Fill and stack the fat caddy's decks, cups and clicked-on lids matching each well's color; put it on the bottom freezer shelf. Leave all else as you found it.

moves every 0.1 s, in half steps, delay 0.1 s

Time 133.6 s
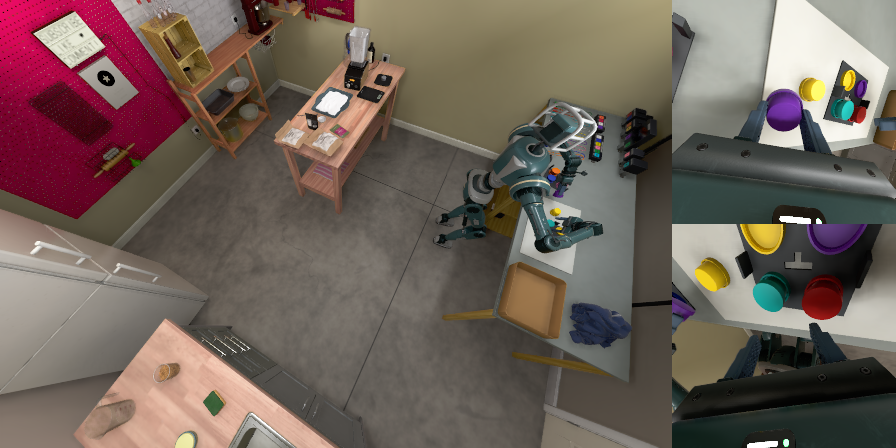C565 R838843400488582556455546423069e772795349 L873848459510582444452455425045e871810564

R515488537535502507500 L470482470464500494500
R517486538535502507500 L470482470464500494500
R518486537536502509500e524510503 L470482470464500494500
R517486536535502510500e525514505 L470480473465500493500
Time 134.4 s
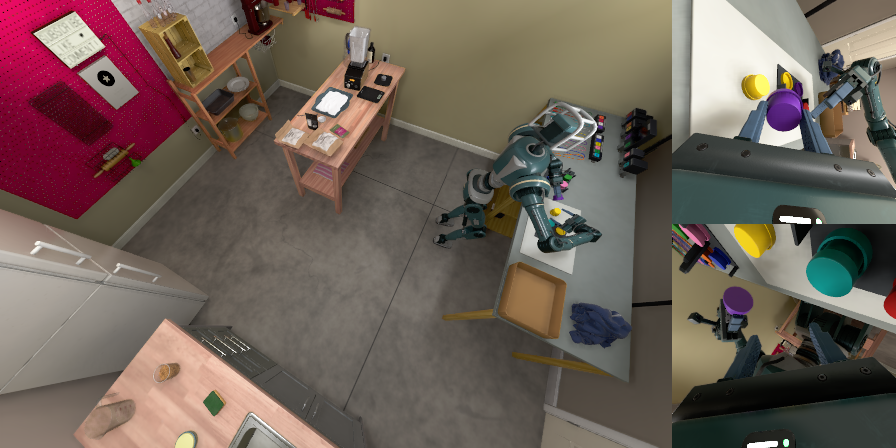C565 R845838416483542589446572456069e782802351 L860840447515542411446428457045e860826570

R517484533536502509500 L470478473464500494500
R517484533536502509500 L471478475464500494500
R517484533533502509500 L472480476465500493500
R517486530531502508500 L473482481468500493500
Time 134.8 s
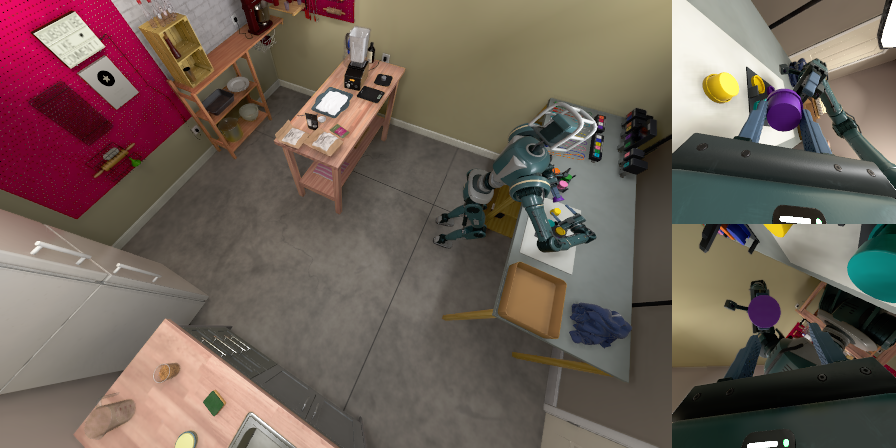C565 R848835423483517597441577477069e786809354 L853835441516517403442421477045e850840569

R515488524529502507500 L476484484472500495500
R507494515 L487492490485498497500
R502498506506502500500
L500498500499500498500
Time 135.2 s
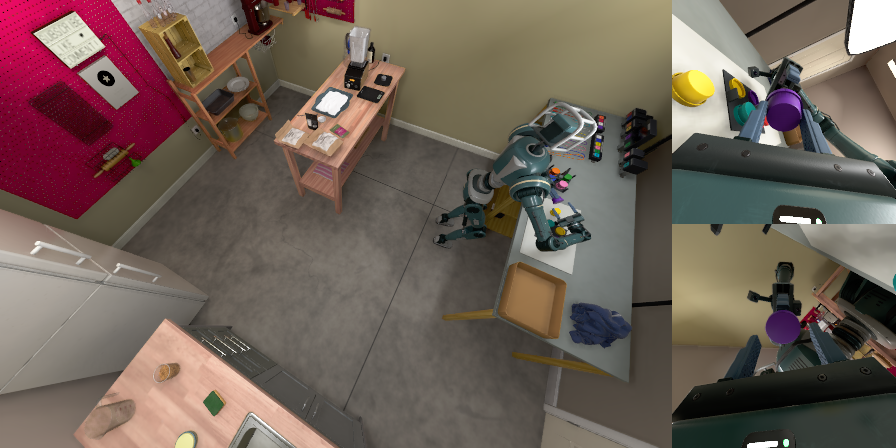C565 R851833427484500599438578490069e790814357 L849833438517501401440421489045e838850566

hold
hold
R498498510501498502500
R495496522
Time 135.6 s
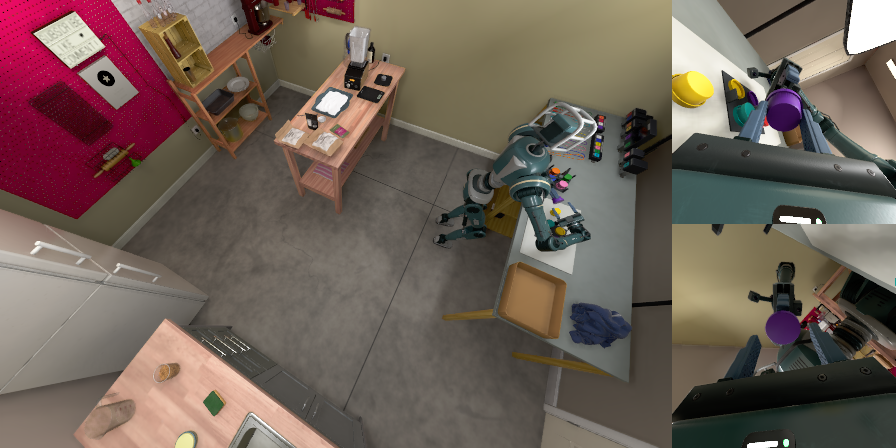C565 R851833427484500599438577490069e789814357 L849832438516500401439421490045e838850566

R495498528
R495498528502498499500
R495498525
R497500521500500500500
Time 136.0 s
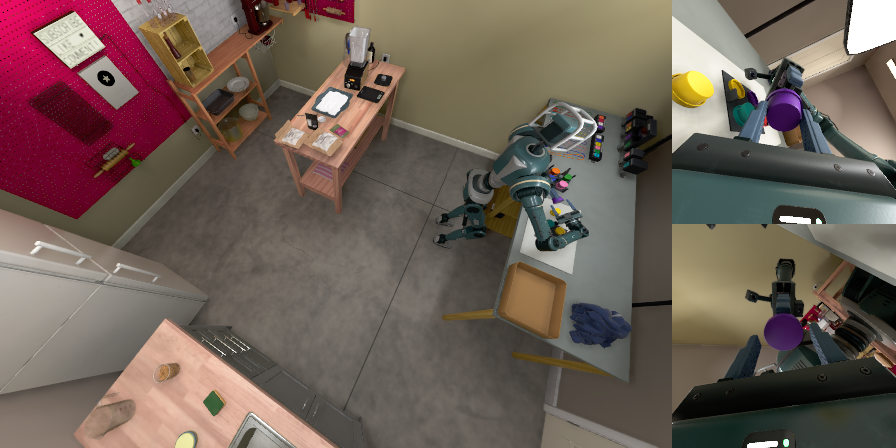C565 R850832433483498598438578490069e790816357 L849833438516500401439421490045e838850566

R497500513
hold
hold
R499500498500500500460
R499500498500500500460
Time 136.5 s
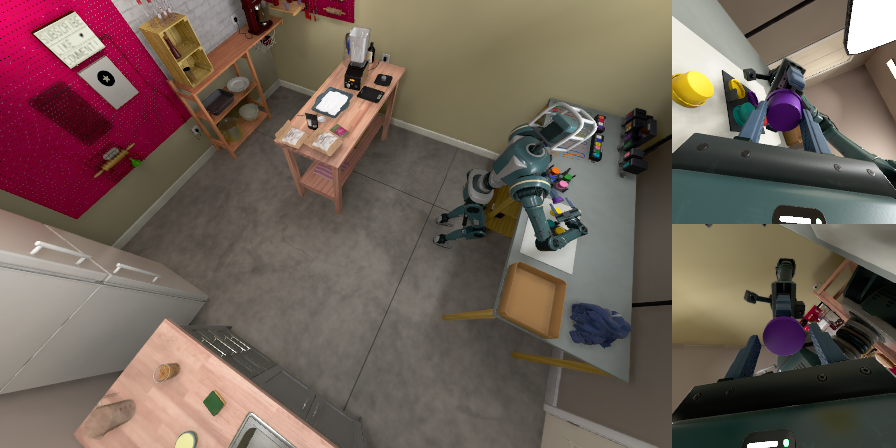C565 R850832435483499599437577490069e790816358 L849833438516500401439421490045e838850566

R500500500500500500460
R500500500500500500460
R500500500500500500490
R500500500500500500490
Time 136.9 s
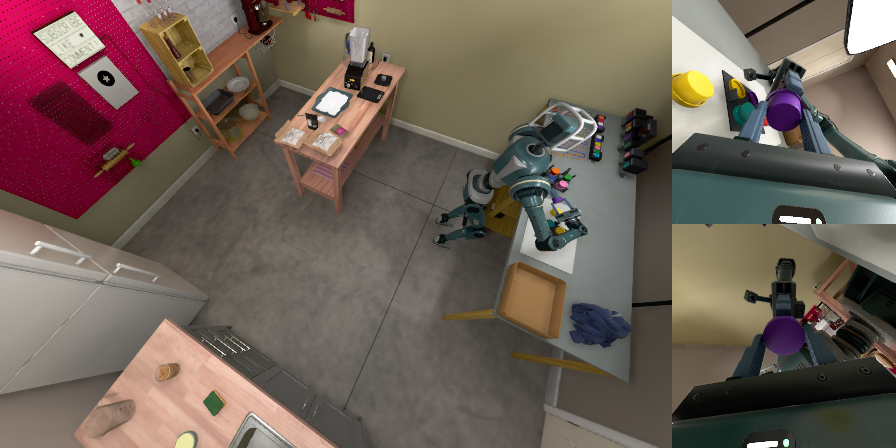C565 R850832435483499599437577490054e790816357 L849833438516500401439421490045e838850566

R500500500500500500490 L500500500500500500514
hold
hold
R500500500
R500500497 L500500503
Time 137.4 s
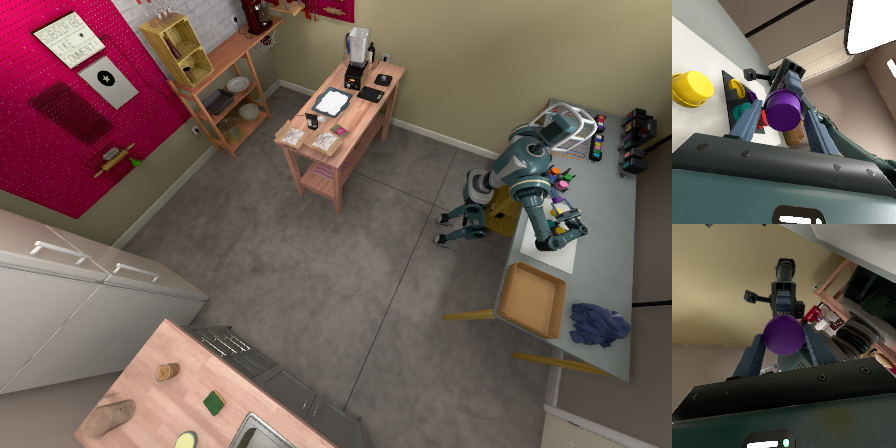C565 R850832435483499599437577490054e790816357 L849833438516500401439421490059e838850566

R503502485497500500500 L497500515503500500500
R507502471493500498500e500484494 L495502528507500502500
R508504462482500494500 L494508534519500505500e530460532
R505508459471498493500 L498512528532500507500e555448522
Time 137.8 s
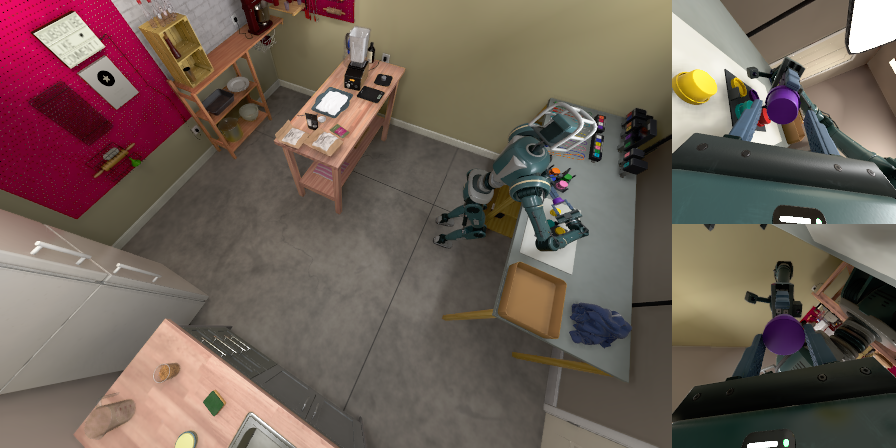C565 R850832432483501599438577488054e790815357 L849833442516503401440421488059e838848569

R505512454465498493500 L505514519538500508500
R506512451467498491500 L509516508539500506500
R504512458469498492500 L510518499538500505500
R503512466469498492500 L510518494538502508500
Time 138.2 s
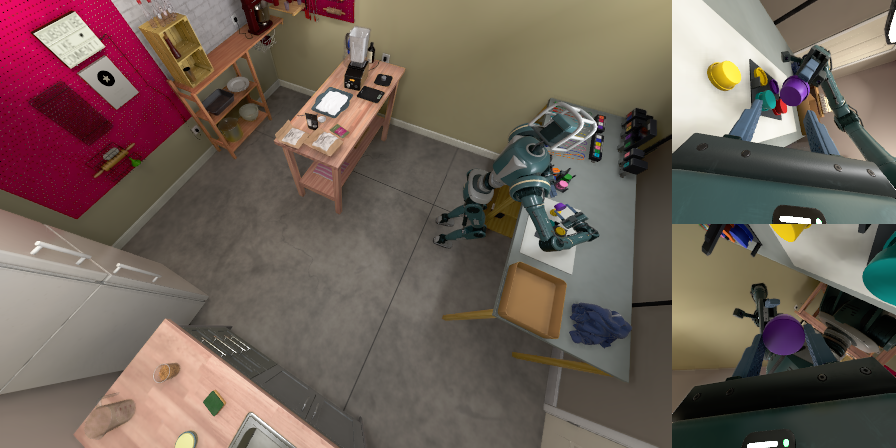C565 R851834423482524595442576470054e789808354 L850835446516528405444424468059e851837570

R501512473468498493500 L515518490538500508500
R501510470467498491500 L518518485538500508500
R500512466464498491500 L521518482538500508500
R499512462464498491500 L521518482539500506500
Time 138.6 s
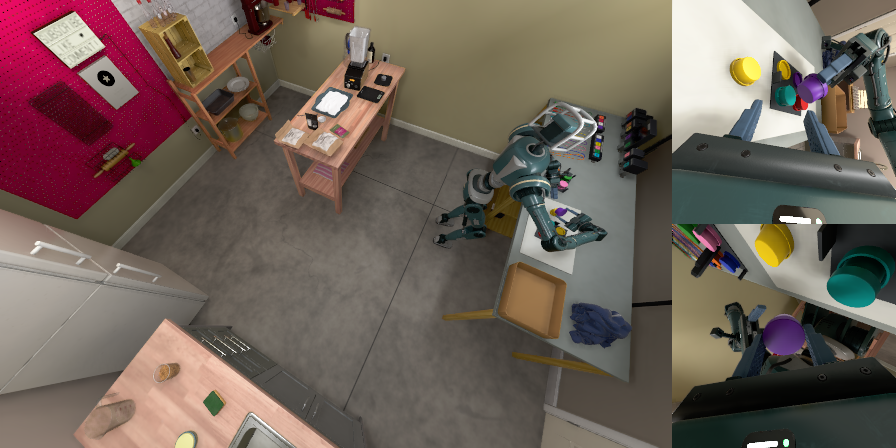C565 R851837416483547587447570452054e788803353 L853839444514553417448432448059e862830560

R499514459465498493500 L523520484539500506500
R500514456467496491500 L523520484538500508500
R501514455464496491500 L523518484538500508500
R500512456464498491500 L523516484538500508500e523460431
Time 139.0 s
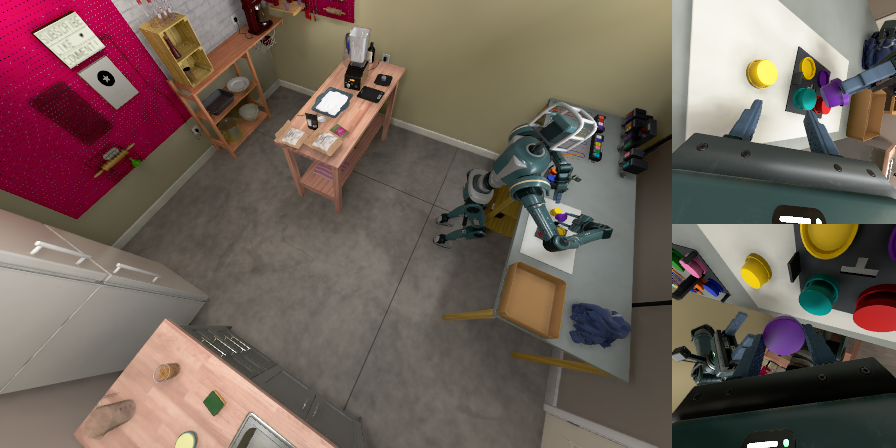C565 R851840407485568571452558434054e787799352 L858844440511575435451447431059e870822546

R500512456464498491500 L521516485539500506500e519458429
R501510455465498490500 L521516485539500506500e513462432
R501510455465498490500 L521516485538500508500
R500510453464498491500 L523516484538500508500
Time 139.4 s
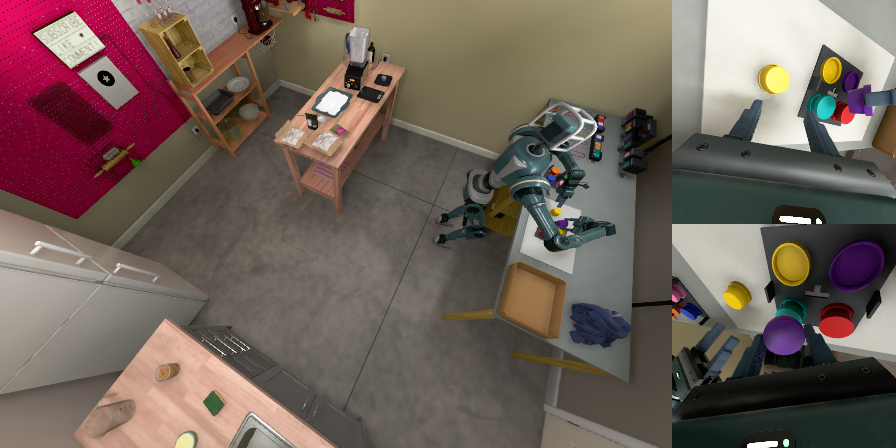C565 R851842398489586550456542420054e785796351 L863847437507591459453466418059e874814531

R500510453464498491500 L521514485536500506500
R501510455464498491500 L521512485536500506500
R501508455465498493500e496488498 L521512488536500506500
R501506455465498493500e496486498 L518510487531498506500
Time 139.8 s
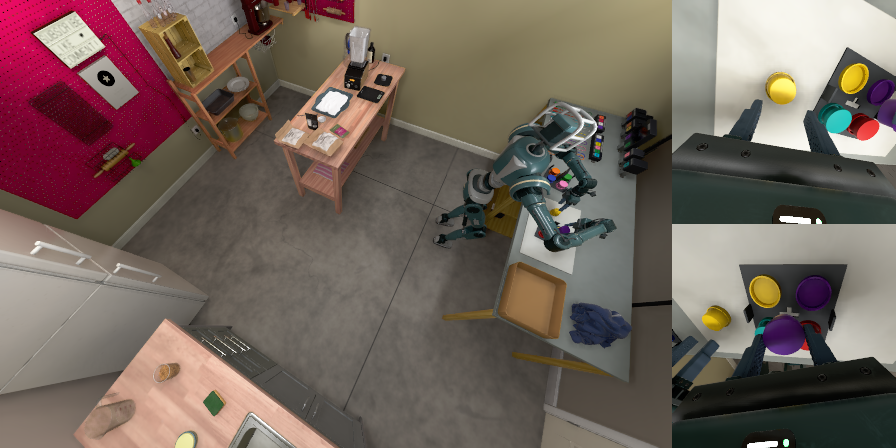C565 R851845388494596526459522411054e783794351 L868850434502599485455488412059e873808516

R501506457467498491500 L512506493518498503500
R500506463472498492500
R500504479483498496500
hold
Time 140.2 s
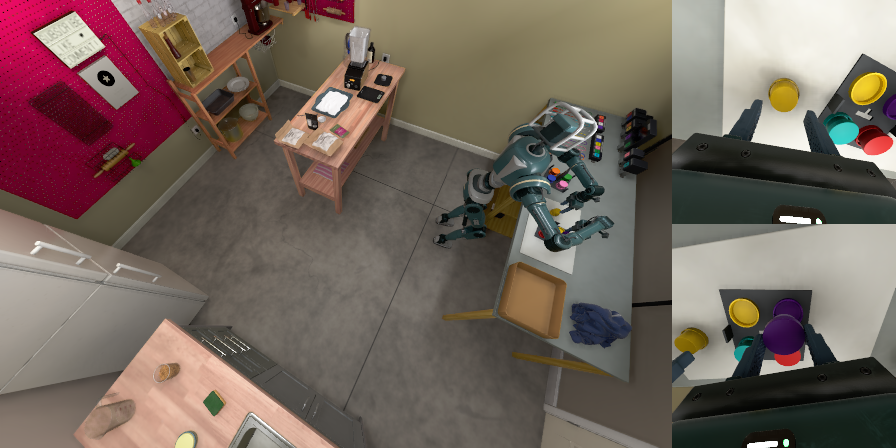C565 R851846379500600503462502408054e782792350 L870852432499600500456500410059e871804507

R500500500
hold
R498502501 L500502500
R498520501 L502516499
R500538503 L506532498
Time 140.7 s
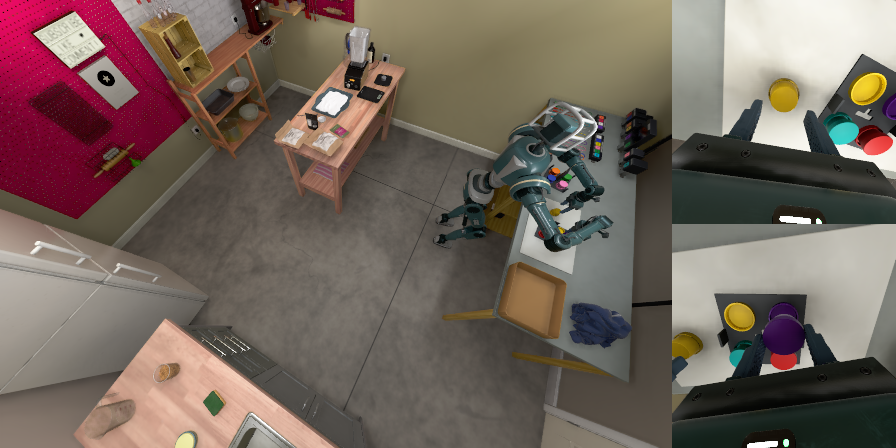C565 R851846378500600500462500407054e782792350 L870852432500600500456500410059e871805507

R500550503 L506538498
R498550501 L502538499
R498542501 L500534500
R500530500 L500530500
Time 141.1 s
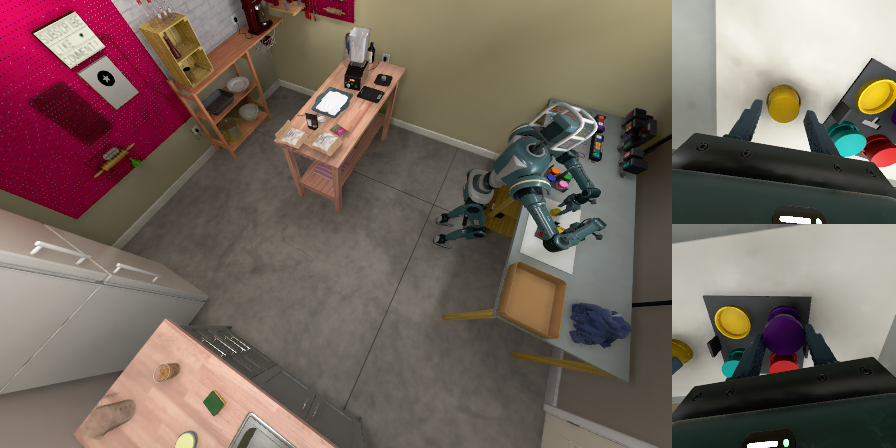C565 R851856378500600500462500408054e782795351 L871859432500600500456500410059e870808507

R500516500 L500516500
hold
L500500500
R500502500500500500515 L500500500500500500480
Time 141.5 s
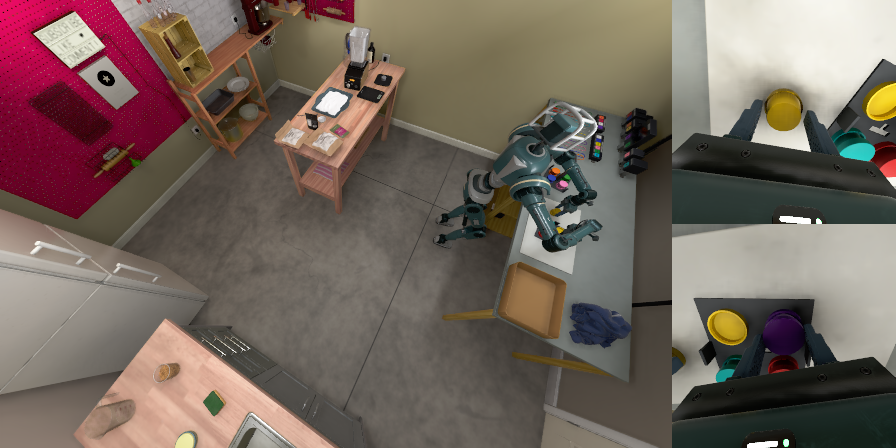C565 R851860378500600500462500408054e783796351 L871863432500600500456500410059e869810507

hold
R500502500 L500500500
hold
R500496500 L500498500
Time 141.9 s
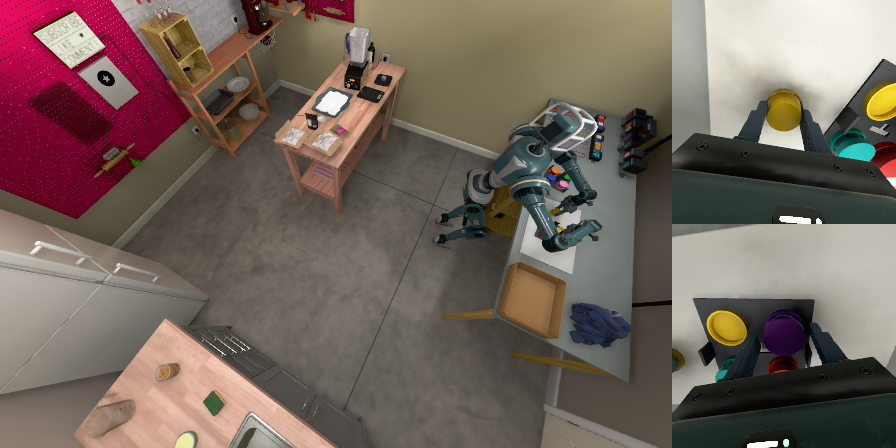C565 R851860378500600500462500408069e783796351 L871863432500600500456500410045e869810507

R500482500501500502500 L502484499497500500500
R500468500504500502500 L500470497492500496493
R498460504517502504500 L502462496481500495504
R498458510529502507500 L502464493469500494500
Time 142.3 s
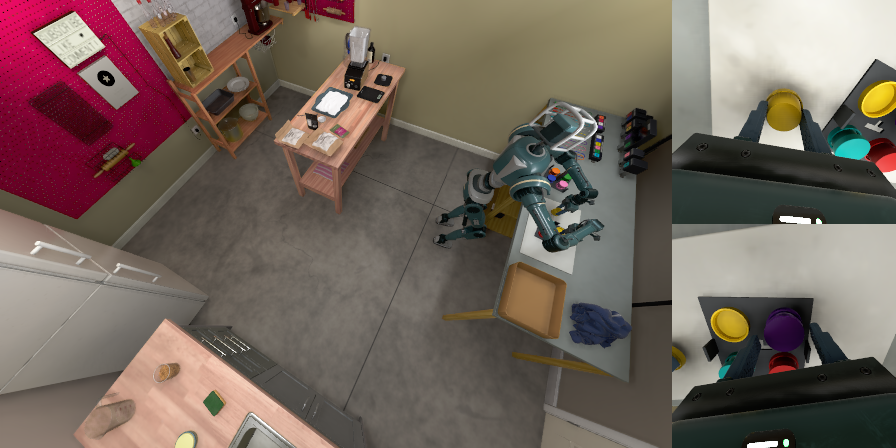C565 R851857378499600501462501407069e782795351 L871860432501600497456498410045e870809508

R498458520533502509500 L499464493462500495500
R499460527533502509500 L495466494461502494500e515510561
R499470530533502509500 L492468499462500492500
R499480530532502507500 L488470502465500493500
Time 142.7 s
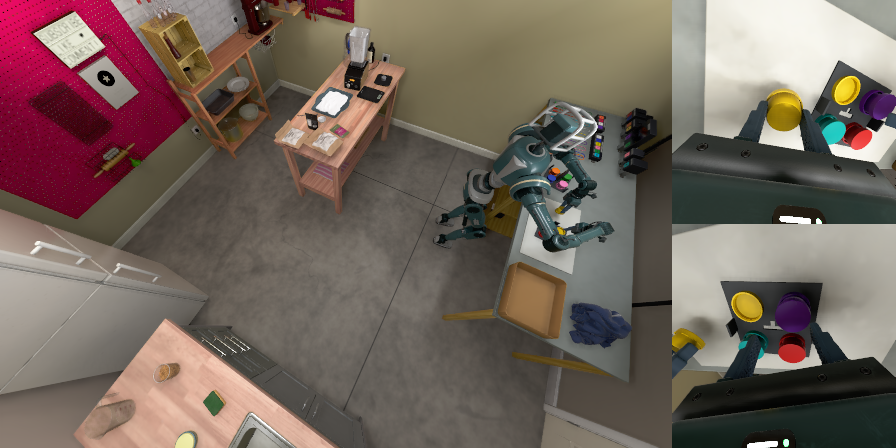C565 R851848382495597523460519410069e782794350 L871852430505596472454477414045e873811519

R497486531532502507500 L487474500464500494500
R499488533533502509500e503502500 L487480500462500492500
R499490540535504510500e510506502 L486484502462500492500
R500490547536504509500e510508502 L483484504464502494500
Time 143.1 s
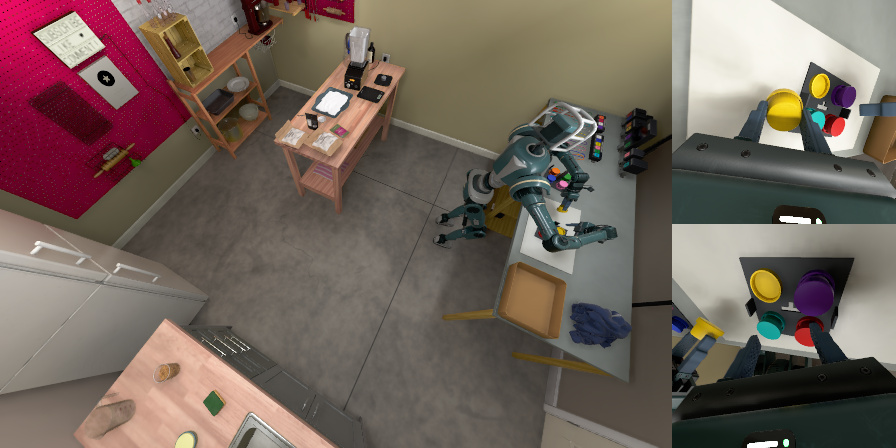C565 R850844389490588546457538418069e783795351 L868847430510585448453458423045e873816532

R499490548536502509500 L480482507461502494500
R499488548536502509500 L476482509461500494500
R500486550536502509500 L475482511462500492500
R499486548536502509500 L474482509462500492500
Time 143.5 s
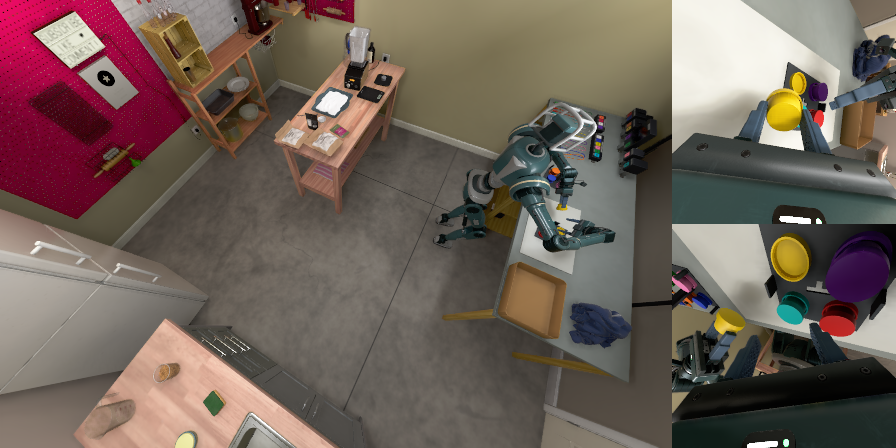C565 R850842399486572568453555432069e785797351 L864843432513566426449440438045e870824544

R499488548535502507500 L475482511461500494500
R500486547535504507500 L476480512461500494500
R500486547536504509500 L475480513462500492500e449542548
R499486545536502509500 L473480512462500492500
